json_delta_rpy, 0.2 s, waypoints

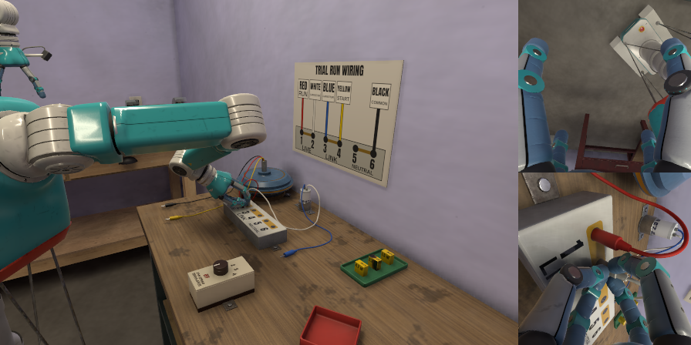R 421 -510 58, 28 -70 -65, -40 -70 59, 2, tips 0 -3 121, 14 0 121, 0 12 121, -5 0 124. L 396 138 371, 0 0 -100, 0 -100 0, 126, tips 0 73 123, 73 0 123, 0 -73 123, -73 0 123. Base. Camera -414 -681 443, 93 14 -33, 14 -99 -1

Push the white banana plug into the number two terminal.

{"right": {"position": {"x": -0.2, "y": -0.9, "z": -8.0}, "rotation": {"roll": 0.5, "pitch": 0.5, "yaw": 0.2}, "grip": 0.00, "thumb": {"thumb_x": 0.0, "thumb_y": 23.3, "thumb_z": -19.6}, "index": {"index_x": -33.0, "index_y": 0.0, "index_z": -26.9}, "middle": {"middle_x": 0.0, "middle_y": -32.0, "middle_z": -27.0}, "ring": {"ring_x": 37.9, "ring_y": 0.0, "ring_z": -37.9}}, "left": {"position": {"x": 1.0, "y": -1.0, "z": 0.0}}}
